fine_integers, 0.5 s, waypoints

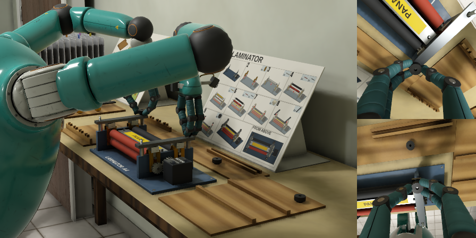R 476 -118 916, 1 0 -100, -9 -100 0, 14, tips 0 -16 145, 12 14 146, -12 15 146. L 476 151 912, 0 0 -100, -64 77 0, 14, tips 0 16 145, 12 -16 146, -12 -14 146. Base. Camera -274 -1378 1308, 48 84 -24, 87 -50 0
47606,-11781,91624,-31371,1392,-102,1365,0,-1638,14531,1151,1352,14627,-1152,1521,14629,47607,15076,91221,10695,-29507,-28,1374,0,1587,14486,1152,-1597,14638,-1152,-1398,14647,0,0,0

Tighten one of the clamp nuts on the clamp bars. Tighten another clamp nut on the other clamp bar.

47605,-11948,91651,-31368,-970,-108,1883,0,-1968,14562,1151,1673,14635,-1152,1843,14638,47610,15065,91225,12839,-28644,-6,1894,0,1936,14516,1151,-1914,14653,-1151,-1701,14659,15,20,1
